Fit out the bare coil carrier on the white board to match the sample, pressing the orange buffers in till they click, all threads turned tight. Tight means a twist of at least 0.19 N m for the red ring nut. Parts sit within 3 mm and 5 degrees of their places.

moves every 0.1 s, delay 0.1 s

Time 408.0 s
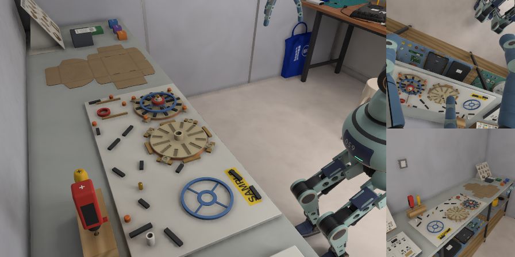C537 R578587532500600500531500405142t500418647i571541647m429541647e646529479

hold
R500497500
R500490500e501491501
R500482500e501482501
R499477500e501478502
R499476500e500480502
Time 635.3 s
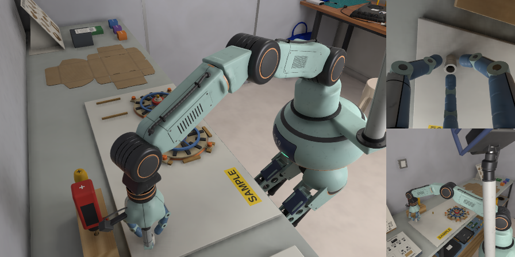C537 R471660352500600500485500599027t500479647i519511647m481511647e531573409

Rt500504500i495498500m504497500
Rt500503499i497499499m502498499
Rt500506498i493496497m507496497
Rt500502499i498499499m502499499
Rt500504498i496498498m505497498
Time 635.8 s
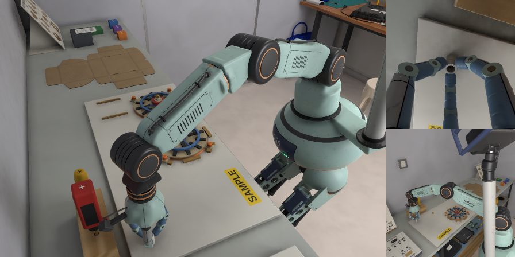C537 R471660352500600500485500599016t500485646i514508646m485508646e531573409

hold
Ri496498498
Rt500503499
hold
Ri496498498
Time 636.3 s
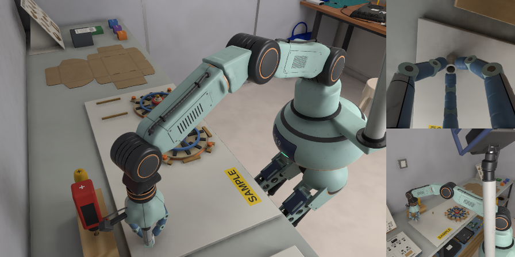C537 R471660352500600500485500599015t500485646i513508646m486508646e531573409

R500498500m505497498
R500491502t500504498i495498498
R501483506
R502478517
R504479530i495497498m506496497
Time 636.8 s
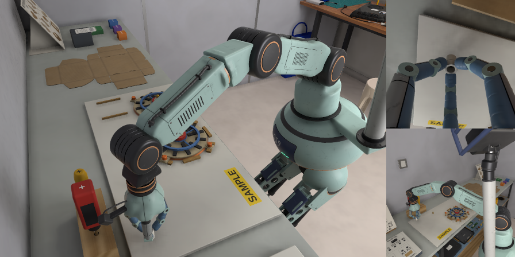C537 R471655354500600500485500599015t500485646i513508646m485508646e532570410

R506484545
R507490555500500500500
R507496560
R508499562
R508500562
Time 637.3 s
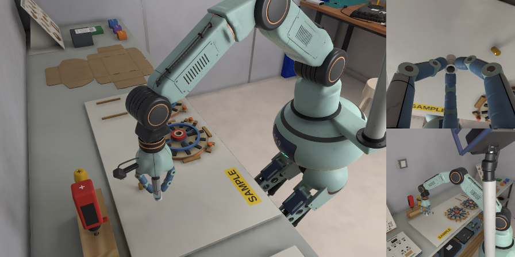C537 R475649384500600500485500599015t500485646i513508646m486508646e537544428

R508499562
R508500561
R508500561
R508500561
R508500560
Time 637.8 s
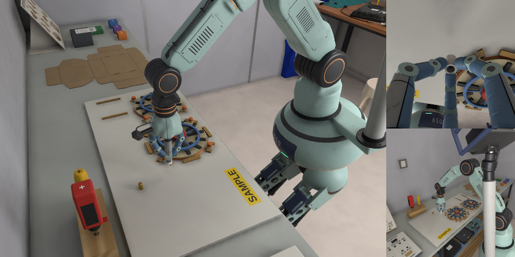C537 R480649414500600499485501599015t500485646i513508646m486508646e542534442

R507500557
R507500553
R506500545
R504500537
R503500529
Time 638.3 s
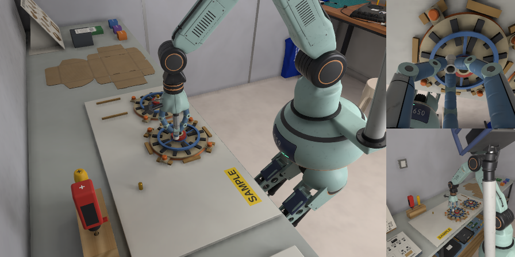C537 R484649442500600499485501599015t500485646i513508646m486508646e546527454

R503501521
R501501511
hold
hold
hold
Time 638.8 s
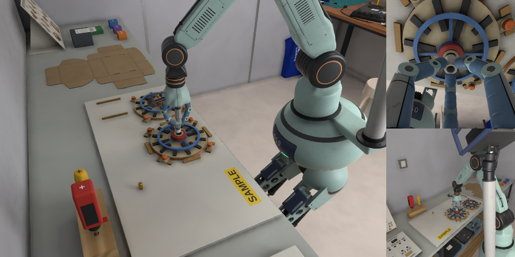C537 R485649450500600500484500599015t500485646i513508646m486508646e547526457

R501503501501500500500
R502506501501500499500
R501506501501500499500
R500505500
R500506500
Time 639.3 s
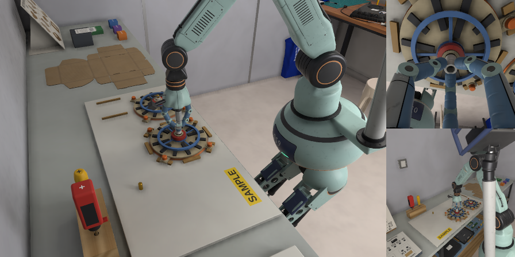C537 R485651450501600501485499599015t500485646i513508646m486508646e546527457

R500508500
R500509500i494498498m506495497
R500509500
R500507500
R500504500t500503499i496498498m505497498
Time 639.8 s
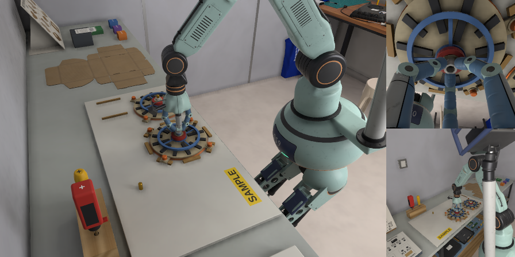C537 R485656450501600501484499599015t500485646i513508646m485507646e543529456

R500502500t500501499i499499499m502499499
Rt500499500i501501500m499501500
Rt500497500i503502500m497502500
Rt500496500i504503500m496503500
hold
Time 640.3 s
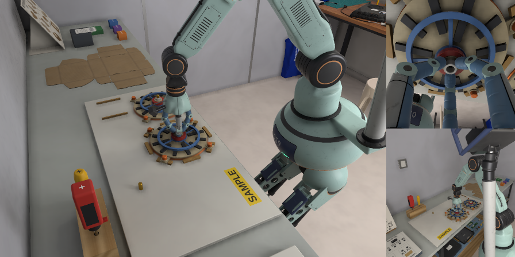C537 R485656450501600501484499599020t500482646i515509646m483509646e543529456

Rm499501500
Rt500498500i502501500
R500499500t500497500i503501500m499501500
R500496500t500497500
R500492500i502501501
R500494500
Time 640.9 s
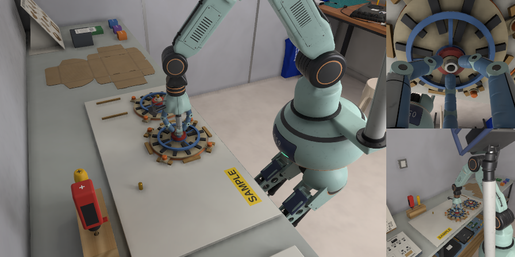C537 R485655450501600501484499599028t500478646i519511646m481511646e544528456

hold
Rm499501500
hold
R500499499t500503501i497498500m502499501
R498493496t500502499i496497498m504498499
R496487491t500502500i498498500m503498500
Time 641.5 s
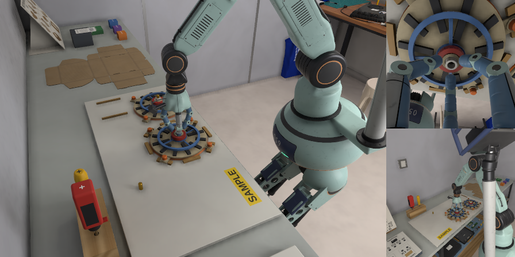C537 R485654450501600501485499599028t500478647i519511647m480511647e544528456

R491490479t500503499i496498499m504498499
R485495467t500499501i501501501m499500501
R480499456t500502499i496498498m504498498
R476500449499500500500t500499501i501501501m499500501
R475501444
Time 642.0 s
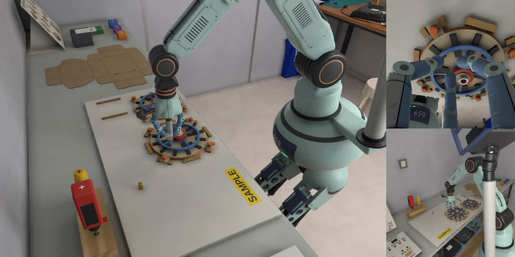C537 R478650434501600502484499599021t500480646i515509646m484509646e542531451

R475500444499500501500i502501501m498501501
R476500447
R478500451
R481500458
R485500466
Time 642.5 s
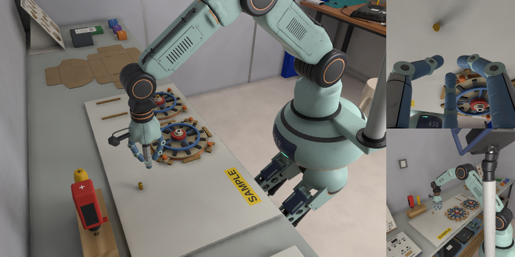C537 R464650405501600501484499599024t500479647i517510647m483510647e533543438

R488500475
R491501481
R496501490
R499500497
hold
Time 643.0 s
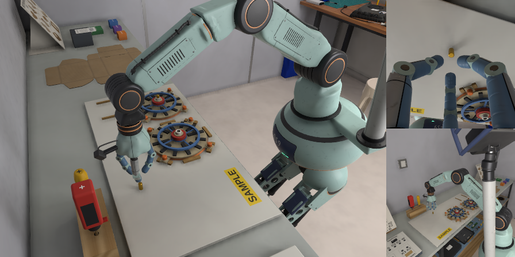C537 R459650395501600501485499599024t500479647i517510647m483510647e529552432

hold
R500502501
R500505501
R500512501
R500519501499500500500
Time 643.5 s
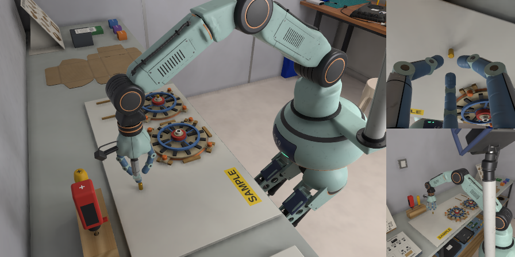C537 R459652395500600501485499599024t500479647i517510647m483510647e529552432

R500520500
R500517500500500501500
R500513500
R500508500
R500504500
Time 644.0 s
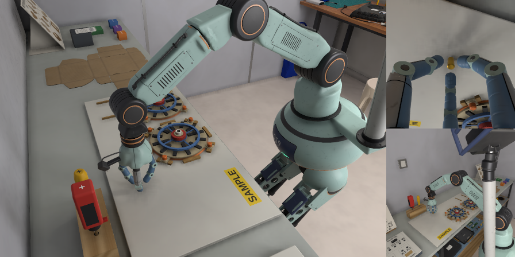C537 R459661395500600500484500599024t500479647i517510647m483510647e527555431

R500503500
hold
hold
Rt500506500i496497500m504498500
hold
Rt500506500i496498500m504498500
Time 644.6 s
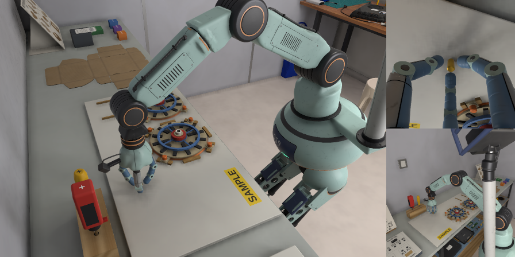C537 R459662395500600500484500599023t500481647i517510647m483509647e526556431

Rt500504500i496498500m505497500
Rt500504498i496498498m504498498
Rt500502500i498499500m503499500
Rt500501500
Rt500502499i497499499m503498499
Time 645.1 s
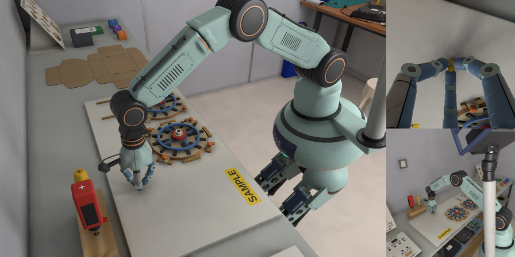C537 R459662395500600500484500599010t500488646i511507646m489507646e526556431

Rt500504498i494497497m506496497
Ri495497497m505497497
Rt500504498i495497497m505497497
R500498500
R500490502m505497497
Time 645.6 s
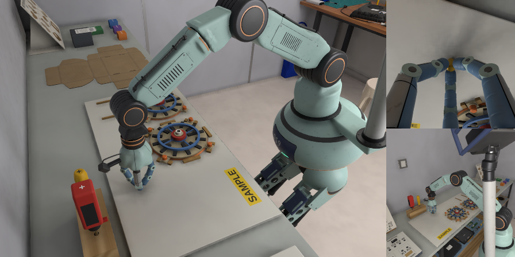C537 R459662395500600500484500599008t500488646i511506646m489506646e526556431

R502481505i495497498
R507476516
R513475528
R519479541
R524486551
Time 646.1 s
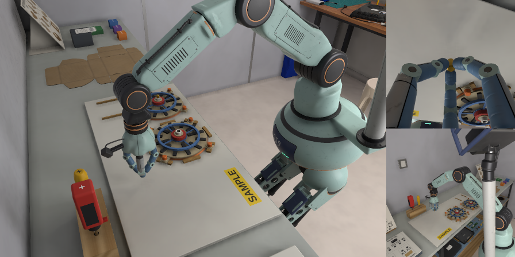C537 R462652402499600500484500599008t500489646i511506646m489506646e531547435

R526493557
R526498558
R526500556
R524500552
R520500545
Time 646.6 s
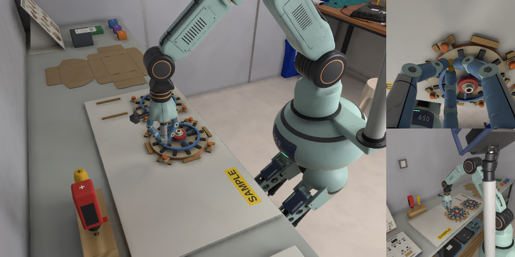C537 R477648431499600499484501599008t500489646i511506646m489506646e542531450

R517500537
R513501528
R509502520
R504501510
R501500503
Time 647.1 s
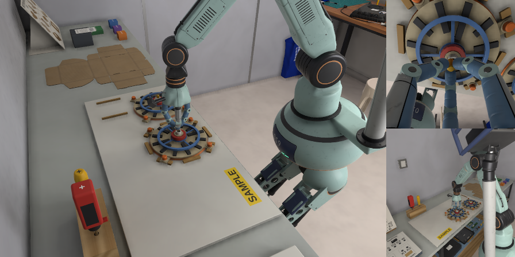C537 R485649450500600500484500599008t500489646i511506646m489506646e548526457

hold
hold
R501504500500500502500
R501507501500500503500
R501506501501500503500
